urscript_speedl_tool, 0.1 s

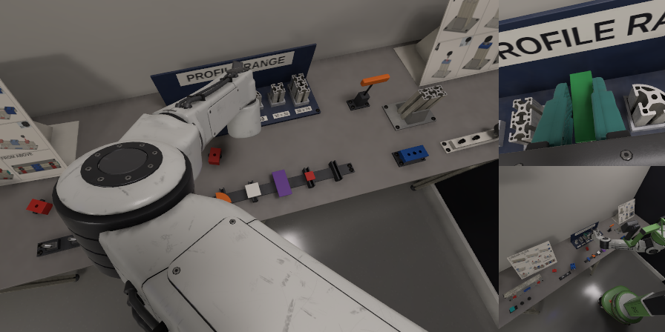R -58 550 454, -20 57 80, 97 0 24, 24. Base. Camera 653, 0 93 36, 100 0 0

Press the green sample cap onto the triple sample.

speedl(in_tool([-0.020, -0.003, 0.018, 0.00, 0.00, 0.00]), a=5)
rq_move(220)
set_base([0.000, 0.000, 0.00])
